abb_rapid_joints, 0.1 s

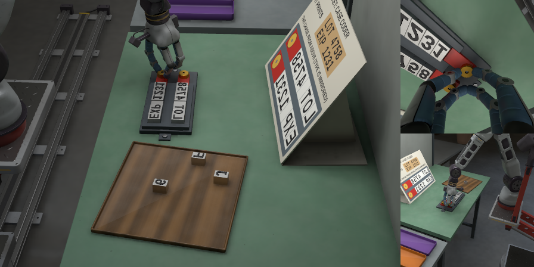R joints -32 23 126 3 23 -105, 695 249 41, 11 9 -99, -68 73 -1, 17, tips 18 -17 147, 18 16 146, -18 5 142, -18 -5 143. Torso joints 355. Camera 857 -1201 927, -4 80 -60, 100 5 -1
MoveAbsJ [-31.5,22.8,125.9,3.4,23.1,-104.5], vmax, fine, tool0;
g_MoveTo 17.1;
Set_thumb [17.8,-16.9,146.6];
Set_index [18.4,16.2,145.8];
Set_middle [-18.4,4.9,142.3];
Set_ring [-18.4,-4.8,142.5];
Set_torso [355.0];

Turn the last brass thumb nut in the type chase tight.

MoveAbsJ [-32.3,22.7,126.1,-4.1,23.0,-74.1], vmax, fine, tool0;
g_MoveTo 2.1;
Set_thumb [18.1,13.8,129.7];
Set_index [18.4,-23.5,122.0];
Set_middle [-18.4,-22.5,124.5];
Set_ring [-18.4,23.1,123.8];
